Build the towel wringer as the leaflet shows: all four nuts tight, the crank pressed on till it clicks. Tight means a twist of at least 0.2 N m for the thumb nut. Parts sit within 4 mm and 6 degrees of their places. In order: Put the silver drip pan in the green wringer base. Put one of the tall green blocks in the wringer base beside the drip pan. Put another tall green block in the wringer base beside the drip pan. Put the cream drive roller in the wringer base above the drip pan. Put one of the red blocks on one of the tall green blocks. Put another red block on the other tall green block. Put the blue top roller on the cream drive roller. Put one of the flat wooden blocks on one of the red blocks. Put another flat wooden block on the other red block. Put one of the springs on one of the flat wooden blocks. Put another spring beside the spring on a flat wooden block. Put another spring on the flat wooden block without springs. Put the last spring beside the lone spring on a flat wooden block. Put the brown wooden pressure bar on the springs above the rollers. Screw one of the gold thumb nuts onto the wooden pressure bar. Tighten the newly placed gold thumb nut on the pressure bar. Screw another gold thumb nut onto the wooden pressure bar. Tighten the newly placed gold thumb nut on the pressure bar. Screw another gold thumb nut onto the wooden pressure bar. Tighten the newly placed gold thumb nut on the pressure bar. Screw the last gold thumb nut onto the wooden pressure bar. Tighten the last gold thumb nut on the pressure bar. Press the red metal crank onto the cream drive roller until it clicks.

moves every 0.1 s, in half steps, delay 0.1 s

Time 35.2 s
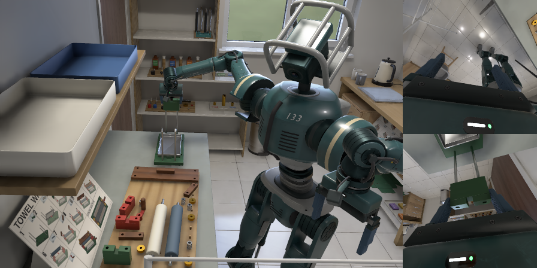C527 R470666655498584554400501496084e544601629 L584628390500600499447500585110e657593394

R500564500
R500580500
R500580500
R500578500
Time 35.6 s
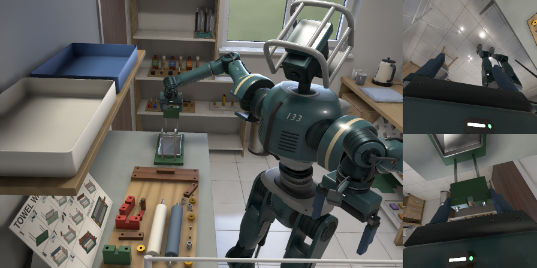C527 R470679655498584554400501496084e541603629 L584628390500600499447500585110e657593394

R500580500e469518495
R500580500e466520494
R500574500e462520492
R500552500
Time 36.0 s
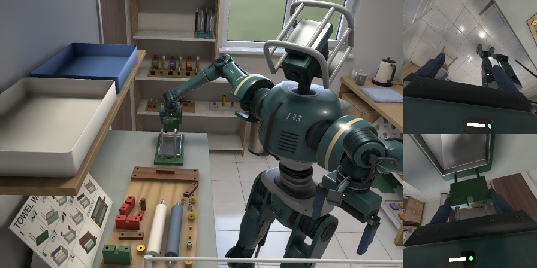C527 R470696655498584554400501496084e534607628 L584628390500600499447500585110e657593394

R500528500
R500514500
R500510500500500500512
R500506500
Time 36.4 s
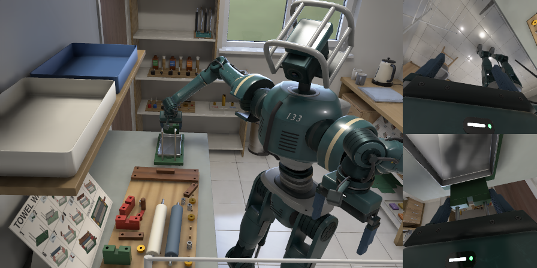C527 R470703655498584554400501496085e529609627 L584628390500600499447500585110e657593394

hold
hold
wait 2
R501460474
R502420451500502500500
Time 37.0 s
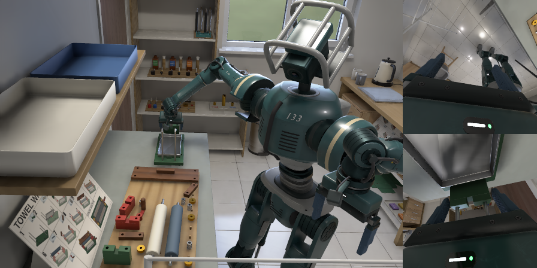C527 R470703655498584555400501496096e529609627 L584629390500600499447500585110e657593394

R500396450498504504500e547486512
R496396461496510505503
R490408449489520510500
R486420428483528514500
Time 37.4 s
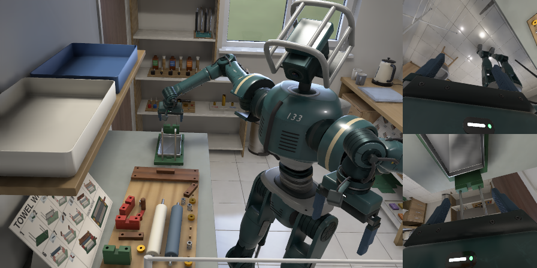C527 R470684646498584553400498499097e538605629 L585629390500600499447500585110e657593394

R483432409479534517500
R484440399478538521500e486518498
R482450393476542520500e479522497
R482456392476544520500e474518495
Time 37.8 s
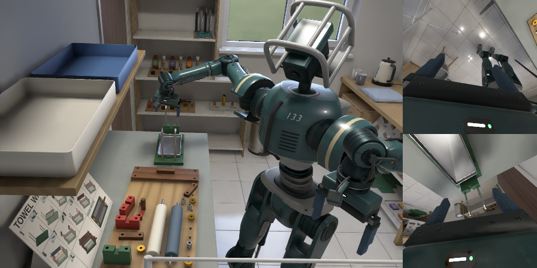C527 R467669628498591542404487523099e538607629 L584629390500600499447500585110e657593394

R484466388476544520500e466512492
R486476384476546520500e461512489
R489490381477546518500e457510488
R493508383478546514500e456514487
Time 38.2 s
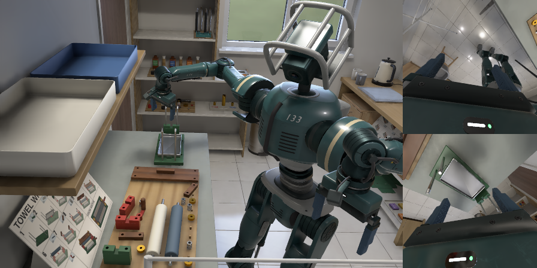C527 R464661605495596526419480556099e532610628 L584628390500600499447500585110e657593394

R498522385480548511500
R500530386481548509500
R499534388483546508500
R501538389482546505500
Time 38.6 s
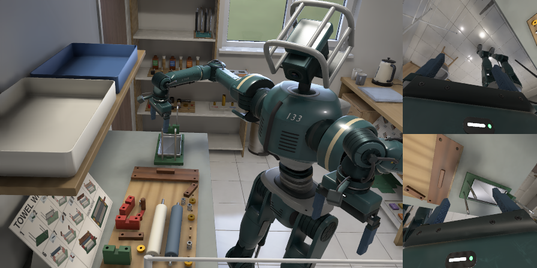C527 R463665580493599515445484582099e521612624 L584629390500600499447500585110e657593394

R499538388483548503500
R499536390482548501500
R495532388484548497500
R493528388484550493500
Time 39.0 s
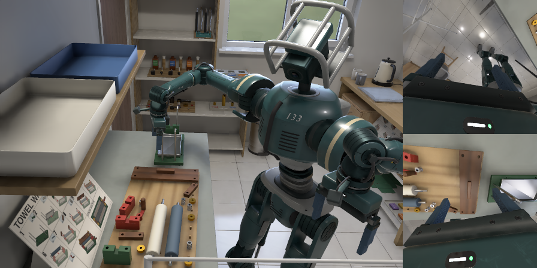C527 R463673556493600505477493597099e508614616 L584628390500600499447500585110e657593394

R489522386483550490500
R488518385482550487500
R486514384482550486500e444512429
R484512383483550484500e449510427
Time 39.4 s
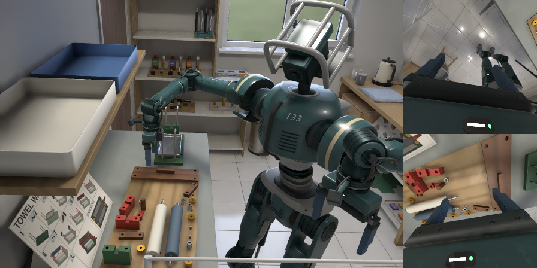C527 R461678532500600495513505599099e494618602 L584628390500600499447500585110e657593394

R481508384483550484500
R481508384483552484500
R481506384483552484500
R481508384483552484500
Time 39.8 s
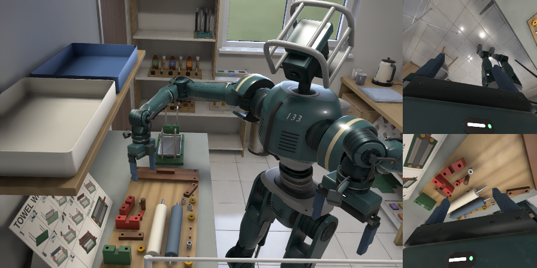C527 R457680507508598481550513586099e484621586 L584629390500600499447500585110e657593394

R481508384483552484500
R479506384483552484500
R479508384483552484500
R479510384483550484500
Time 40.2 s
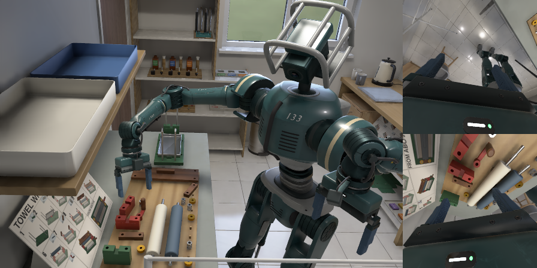C527 R453682482510594466580513559099e479625569 L584628390500600499447500585110e657593394

R479514385483550484500
R479518385485550485500
R481530395486548487500
R482540407488544488500
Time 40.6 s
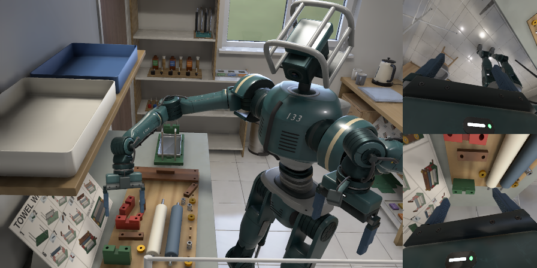C527 R449685458507588453597506525099e478630551 L584628390500600499447500585110e657593394

R486552433491532491500
R490558458493520495500
R492540483496510498500
R497516497
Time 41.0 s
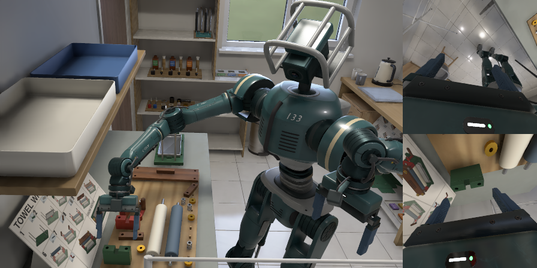C527 R447695442501584446600499501099e482636537 L584629390500600499447500585110e657593394

hold
hold
hold
hold
hold
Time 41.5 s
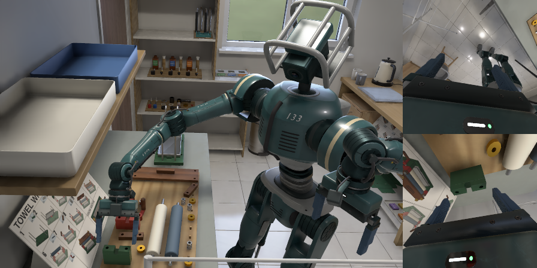C527 R447697442500584446600499499099e482637536 L584628390500600499447500585110e657593394

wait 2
R500520500
R503540499
R503550499
R498542499
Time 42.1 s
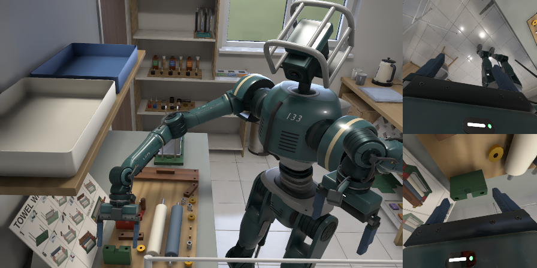C527 R447702442500584446600499499099e483639535 L584628390500600499447500585110e657593394

R500526500
R500510500
hold
R499500502500500500460
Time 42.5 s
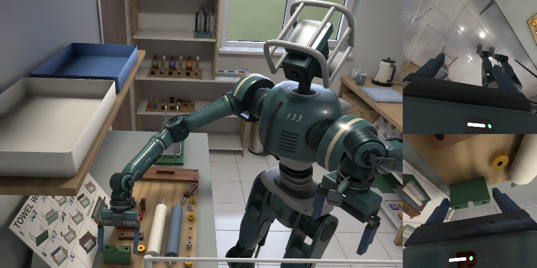C527 R447707442500584446600499499099e485642533 L584628390500600499447500585110e657593394

R500500500500500500460
R500500500500500500460
R500500500500500500460
R500500500500500500490
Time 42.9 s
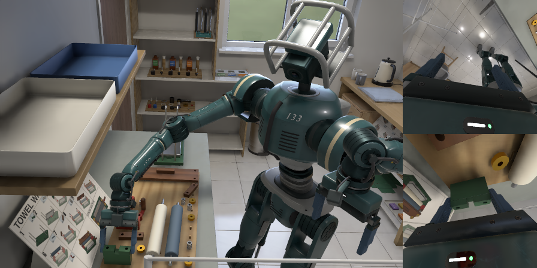C527 R447707442500584446600499499084e485642533 L584628390500600499447500585110e657593394

R500500500500500500490
R500500500500500500490
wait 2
R501454507
R504410519
R508396547
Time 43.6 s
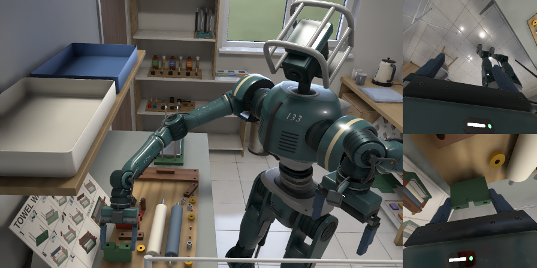C527 R447702443500584446600500499084e484641535 L584629390500600500447500585110e657593394

R514416576e476456603
R517436595497500501500e486464616
R520450603e497470619
R523458606e508474615
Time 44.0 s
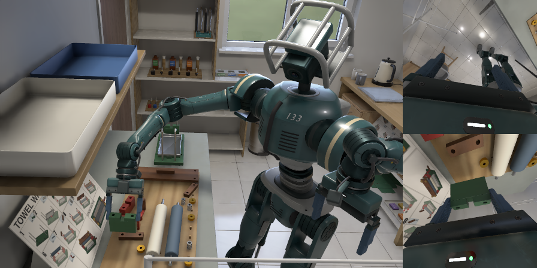C527 R450686459499584445600500499084e479631555 L584628390500600500447500585110e657593394

R524462609e518476613
R524466609497498501500e527476611
R521468610
R521468610
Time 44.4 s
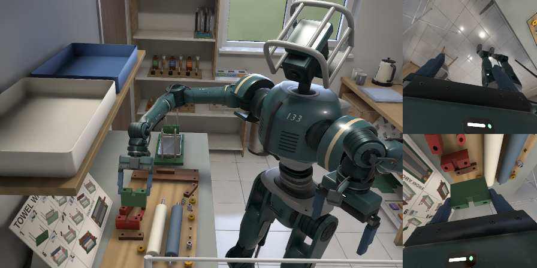C527 R455678482499583445600501499084e482626579 L584628390500600500447500585110e657594394

R523470611499500502500
R523470611
R521468610497500501500
R520468612
